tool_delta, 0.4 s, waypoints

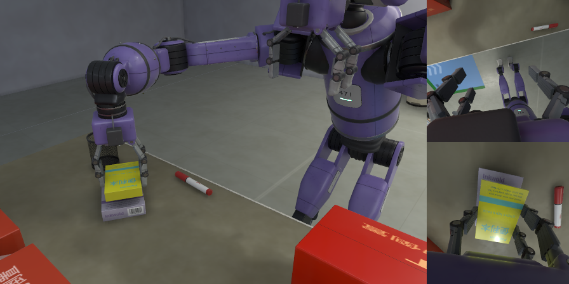R -227 453 732, 1 100 0, 97 -1 25, 83. L 173 202 659, 0 100 0, -75 0 67, 128. Camera 530, -1 44 90, 100 1 0

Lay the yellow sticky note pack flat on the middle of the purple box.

R512493525501501498491 L500500500
